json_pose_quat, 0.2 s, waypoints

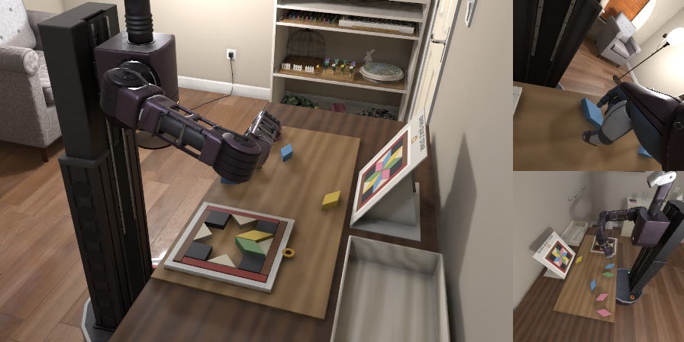R 293 64 93, 0 -1 -100, -77 64 0, 31, tips 12 9 104, 12 69 106, 5 36 62, -9 34 56, -18 33 50. Base. Camera 554 -1068 824, -15 83 -54, 98 20 3
{"arm": {"position": [0.293, 0.064, 0.093], "rotation": [0.003, 0.425, -0.905, 0.003], "gripper": 0.031, "thumb": [0.012, 0.009, 0.104], "index": [0.012, 0.069, 0.106], "middle": [0.005, 0.036, 0.062], "ring": [-0.009, 0.034, 0.056], "little": [-0.018, 0.033, 0.050]}, "base": [0.000, 0.000, 0.000]}

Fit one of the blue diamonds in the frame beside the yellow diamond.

{"arm": {"position": [0.273, 0.111, 0.072], "rotation": [0.000, 0.441, -0.897, 0.002], "gripper": 0.032, "thumb": [0.012, 0.008, 0.104], "index": [0.013, 0.070, 0.106], "little": [-0.018, 0.033, 0.049]}, "base": [0.000, -0.001, 0.000]}
